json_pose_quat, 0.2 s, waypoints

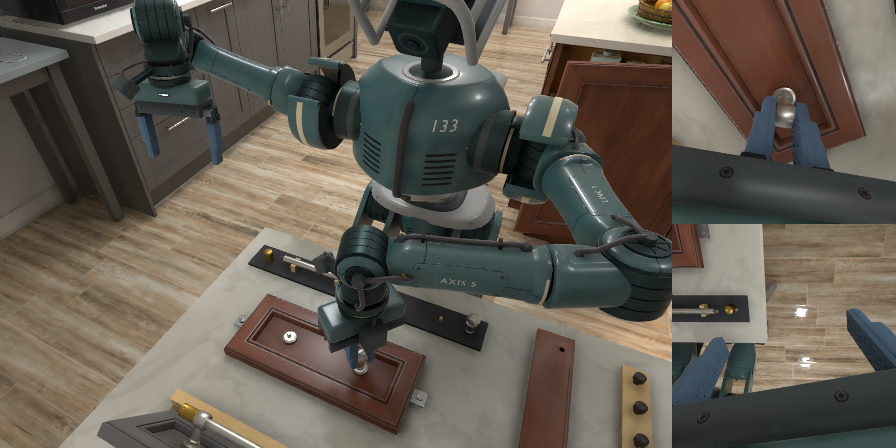R 335 -326 238, 13 4 -99, 24 -97 -1, 110. L 446 64 49, 0 0 -100, -78 62 0, 16. Base. Camera 785 215 627, -67 -37 -65, -47 88 -2
{"right": {"position": [0.335, -0.326, 0.238], "rotation": [0.012, -0.990, -0.120, -0.066], "gripper": 0.110}, "left": {"position": [0.446, 0.064, 0.049], "rotation": [0.000, 0.436, -0.900, 0.001], "gripper": 0.016}, "base": [0.000, 0.000, 0.000]}

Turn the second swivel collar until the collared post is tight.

{"right": {"position": [0.335, -0.325, 0.238]}, "left": {"position": [0.446, 0.064, 0.050], "rotation": [0.000, 0.193, -0.981, 0.001], "gripper": 0.009}}
